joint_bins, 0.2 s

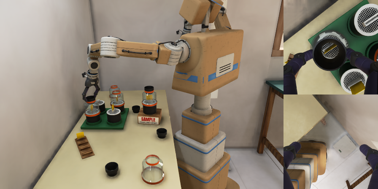R joints 137 44 -106 119 -84 20 -107, 389 -292 1126, 29 0 -96, 0 -100 0, 107, tips 0 -62 146, 0 61 147. L joints 112 59 -124 81 -62 4 -147, 470 508 949, 28 5 -96, 18 -98 0, 50, tips 0 32 145, 0 -35 146. Torso joints 520. Base. Camera -622 1067 1431, 69 -62 -37, -68 -73 -4

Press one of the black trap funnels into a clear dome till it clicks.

128 128 128 128 128 128 128 217 128 128 128 128 128 128 130 129 128 129 126 128 128 71 128 128 128 128 128 128 128 128 128 128
